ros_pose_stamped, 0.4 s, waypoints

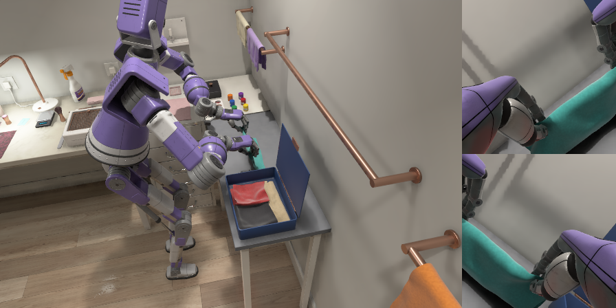R 432 -71 813, 42 7 -91, 90 14 42, 0, tips 15 38 124, 21 53 126, 4 53 126, -12 55 121. L 433 99 814, 42 -7 -91, -89 14 -42, 0, tips 15 -40 124, 21 -54 125, 4 -51 125, -13 -47 122. Base. Camera 217 -1143 1757, 9 75 -65, 98 -17 -6
right_pose: {position: {x: 0.4321, y: -0.0706, z: 0.8135}, orientation: {x: 0.635, y: 0.741, z: 0.165, w: 0.141}}
right_gripper: {position: 0.0000}
right_thumb: {thumb_x: 0.0152, thumb_y: 0.0382, thumb_z: 0.1240}
right_index: {index_x: 0.0212, index_y: 0.0527, index_z: 0.1256}
right_middle: {middle_x: 0.0037, middle_y: 0.0526, middle_z: 0.1256}
right_ring: {ring_x: -0.0122, ring_y: 0.0555, ring_z: 0.1208}
left_pose: {position: {x: 0.4325, y: 0.0995, z: 0.8138}, orientation: {x: -0.633, y: 0.743, z: -0.166, w: 0.141}}
left_gripper: {position: 0.0000}
left_thumb: {thumb_x: 0.0154, thumb_y: -0.0397, thumb_z: 0.1236}
left_index: {index_x: 0.0211, index_y: -0.0537, index_z: 0.1250}
left_middle: {middle_x: 0.0039, middle_y: -0.0514, middle_z: 0.1247}
left_ring: {ring_x: -0.0127, ring_y: -0.0466, ring_z: 0.1215}
base: {forward: 0.0000, left: 0.0000, turn_left: 0.000}

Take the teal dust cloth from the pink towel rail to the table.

right_pose: {position: {x: 0.3881, y: -0.0708, z: 0.7801}, orientation: {x: 0.627, y: 0.732, z: 0.205, w: 0.173}}
right_gripper: {position: 0.0005}
right_thumb: {thumb_x: 0.0161, thumb_y: 0.0467, thumb_z: 0.1212}
right_index: {index_x: 0.0203, index_y: 0.0479, index_z: 0.1242}
right_middle: {middle_x: 0.0043, middle_y: 0.0497, middle_z: 0.1245}
right_ring: {ring_x: -0.0121, ring_y: 0.0555, ring_z: 0.1208}
left_pose: {position: {x: 0.3888, y: 0.1002, z: 0.7801}, orientation: {x: -0.625, y: 0.734, z: -0.203, w: 0.170}}
left_thumb: {thumb_x: 0.0154, thumb_y: -0.0457, thumb_z: 0.1217}
left_index: {index_x: 0.0207, index_y: -0.0490, index_z: 0.1233}
left_middle: {middle_x: 0.0040, middle_y: -0.0495, middle_z: 0.1238}
base: {forward: 0.0000, left: -0.0002, turn_left: 0.000}
